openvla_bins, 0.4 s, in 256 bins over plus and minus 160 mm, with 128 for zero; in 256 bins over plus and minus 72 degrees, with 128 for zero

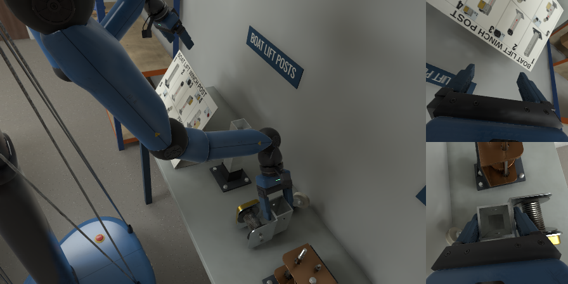R 199 209 924, 18 96 21, -90 25 -36, 71. L -118 -361 1089, 41 43 81, -70 -41 58, 94. Base. Camera 883, 10 -72 -69

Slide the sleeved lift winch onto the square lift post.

132 73 106 128 128 127 162 128 128 128 128 128 128 255 128 128 128
